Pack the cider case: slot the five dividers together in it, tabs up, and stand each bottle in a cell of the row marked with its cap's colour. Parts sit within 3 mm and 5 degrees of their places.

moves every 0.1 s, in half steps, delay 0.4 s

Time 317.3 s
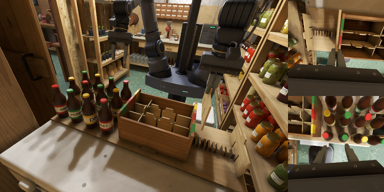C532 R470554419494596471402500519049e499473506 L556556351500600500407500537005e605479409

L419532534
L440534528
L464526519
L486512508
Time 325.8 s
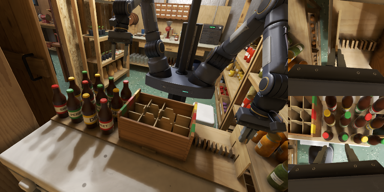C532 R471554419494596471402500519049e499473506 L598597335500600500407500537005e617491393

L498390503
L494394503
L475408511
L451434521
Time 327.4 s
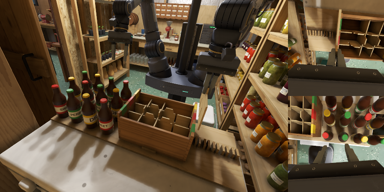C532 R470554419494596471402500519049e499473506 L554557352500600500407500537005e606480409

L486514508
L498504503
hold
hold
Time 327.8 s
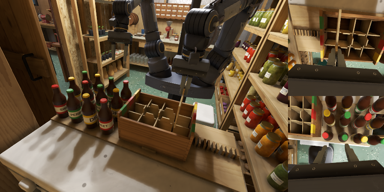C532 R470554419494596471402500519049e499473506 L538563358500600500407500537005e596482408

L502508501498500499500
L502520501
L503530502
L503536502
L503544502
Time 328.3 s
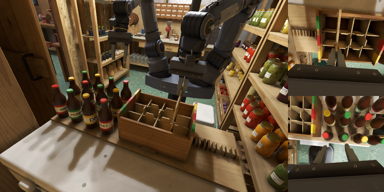C532 R470554419494596471402500519049e499473506 L537564358500600500407500537005e595483407

L502554501
L502558501
L502560501
L502558501
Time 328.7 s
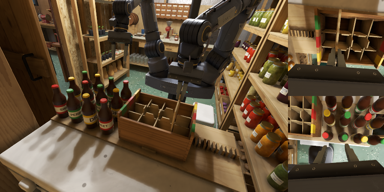C532 R470554419494596471402500519049e499473506 L537570358500600499407500537005e593484406

L503558502
L503554502
L503550502
L502536501
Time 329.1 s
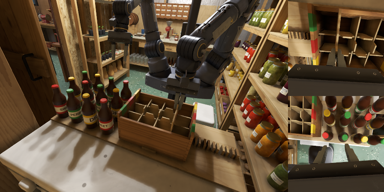C532 R470554419494596471402500519049e499473506 L537582358500600499407500537005e590487403

L501526503500500500519
hold
L502504501
hold
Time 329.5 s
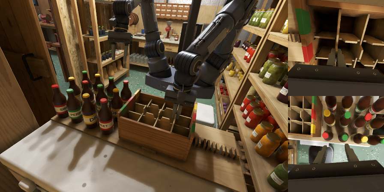C532 R470554419494596471402500519049e499473506 L537593358500600499407500537005e587490400

hold
hold
hold
hold
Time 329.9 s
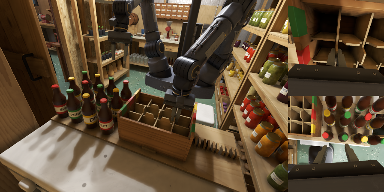C532 R470554419494596471402500519049e499473506 L537597358500600499407501537013e586492399

hold
R507508495500502500500 L502484501
R514518487502504501500 L503466502
R525538475503510499500 L503438502
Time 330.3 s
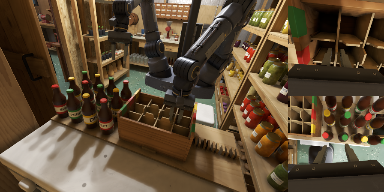C532 R470554419494596471402500519049e499473506 L537597358500600499407501537024e586492399

R533554466504518498500 L509416500
R537562459504522498500 L531410502497502501500
R536558461503520499500 L556422502494506503500
R531544469502514501500 L581436502490508506500
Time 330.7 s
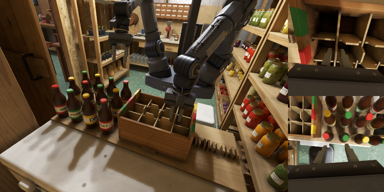C532 R471556417494596471402500520049e498473504 L537594358500600499407501537024e587491400

R522528482500508500500 L593448502489510507500
R511512493 L600454502486512508500
L598456502483514509500
L598456501483516509500
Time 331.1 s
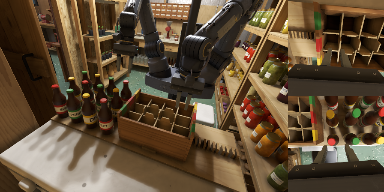C532 R478568410492597475406500533049e490474493 L543578358499600497408500538024e596483406

L598454502483516509500
L596456501483514509500
L596454501483512509500
L593458502487512507500
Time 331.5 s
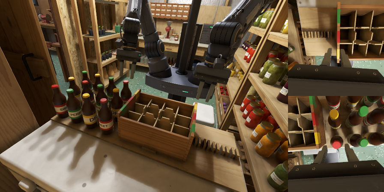C532 R481572407491597476407500536049e488475488 L562568359492599487411499546024e616475416

L586460503490510506500
L565470502494506503500
L545480502496504502500
L520490502
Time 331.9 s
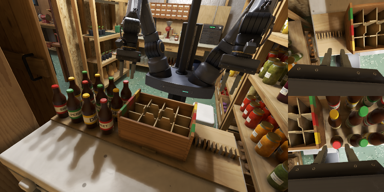C532 R481572407491597476407500536049e488475488 L582559359484596477416499555024e634473431

hold
hold
hold
hold
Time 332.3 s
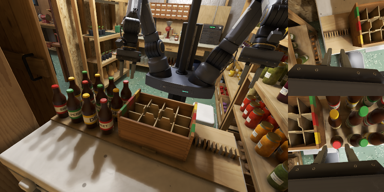C532 R481572407491597476407500536049e488475488 L596553359479594473420500560024e642474441

R497510494
R493526487
R493546487
R497556494
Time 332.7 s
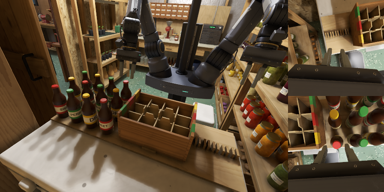C532 R481572407491597476407500536049e488475488 L596552359479594473420500560024e642474442

R500550500
R501536503
R501516503
R501504503
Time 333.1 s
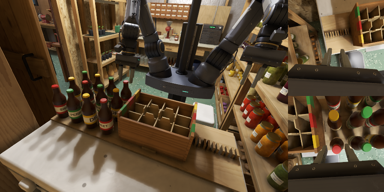C532 R479578404491597476407500536049e485476483 L596552359479594473420500560024e642474442

hold
R501498503502500501460
R501498503502500501460
R502498501500500500460
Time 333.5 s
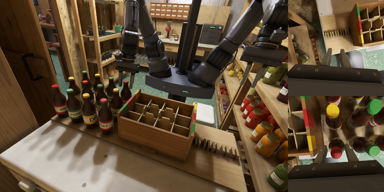C532 R479585404491597476407500536049e483477478 L596552359479594473420500560024e642474442

hold
R501500503500500500465
R501500503
hold
hold
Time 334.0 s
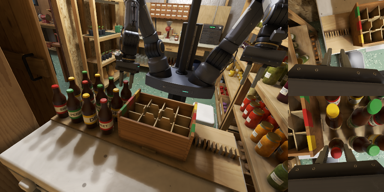C532 R479585405490597476407500536035e483477478 L596552359479594473420500560024e642474442

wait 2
R499484502
R499464502
R500428500
R502400501
R503384499
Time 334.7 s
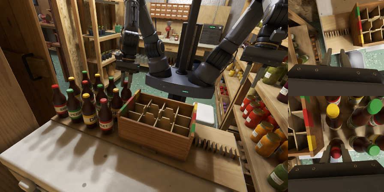C532 R480585405491597476407500537026e483477478 L596552359479594473420500560024e642474442

R503382499
R506386497
R513388489
R536404472
